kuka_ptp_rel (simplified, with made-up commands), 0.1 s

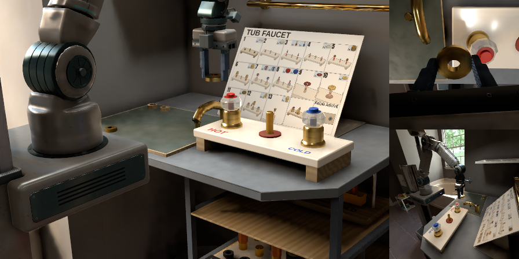R joints -6 25 -7 107 5 48 -8, 539 8 191, 0 1 -100, 8 -100 -1, 52. Torso joints 569. Base. Camera -558 -961 496, 69 66 -30, 68 -73 -4

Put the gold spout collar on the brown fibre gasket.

PTP_REL {A1 2.24, A2 0.58, A3 -0.52, A4 -0.36, A5 0.19, A6 -0.20, A7 -2.12}
GRIP(42.3)
